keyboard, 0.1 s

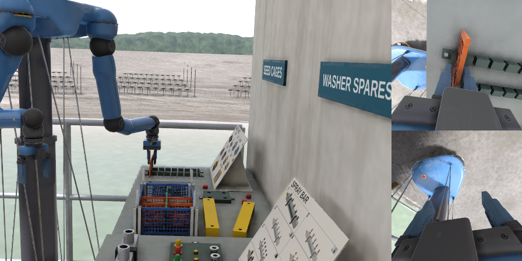R -589 464 1519, 0 100 0, -55 0 -83, 94. L -224 582 2264, 0 100 0, 100 0 2, 22. Base. Camera 1459, 1 17 99, 100 -4 0

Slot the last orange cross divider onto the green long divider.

L> x22
